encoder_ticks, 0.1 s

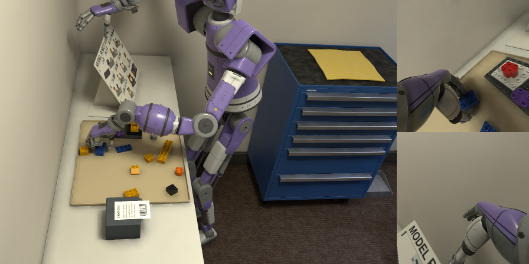R joints 0 113 18 132 47 -46 79, 476 -274 1206, 39 0 -92, 92 0 39, 96, tips 15 -12 123, 21 106 124, 4 106 125, -13 107 122. L joints 51 20 -37 81 35 -64 2, 564 85 889, 0 0 -100, -87 50 0, 41, tips 15 -19 124, 24 -75 125, 7 -74 125, -10 -40 66. Torso joints 508. Base. Camera 905 1318 1990, -42 -66 -62, -88 46 11
2053,3334,2248,3554,2587,1525,2951,96,15,-12,123,21,106,124,4,106,125,-13,107,122,2627,2279,1623,2973,2451,1325,2065,41,15,-19,124,24,-75,125,7,-74,125,-10,-40,66,508,0,0,2048

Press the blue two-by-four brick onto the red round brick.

2053,3334,2248,3554,2586,1525,2951,96,15,-12,123,21,106,124,4,106,125,-13,107,122,2624,2278,1623,2968,2449,1331,2063,41,15,-18,124,24,-75,125,7,-74,125,-10,-41,65,509,0,0,2048
